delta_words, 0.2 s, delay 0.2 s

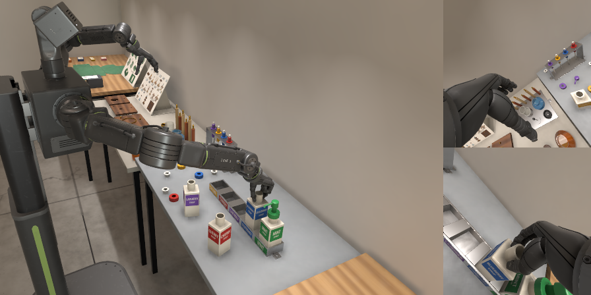R 156 678 963, 0 100 -2, 80 1 61, 22, tips 9 16 104, 19 50 104, 5 52 104, -9 36 47, -18 35 43. L -334 413 1562, 0 100 0, -84 0 -55, 81, tips 13 10 103, 18 -89 104, 3 -90 105, -11 -90 102, -24 -88 86. Base. Camera 829, 2 45 89, 100 -4 0

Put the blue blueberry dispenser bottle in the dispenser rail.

R down 14 close 15t504524494i498490496m500489495r500500500l500500500 L right 0 tipaway 0 B500500500
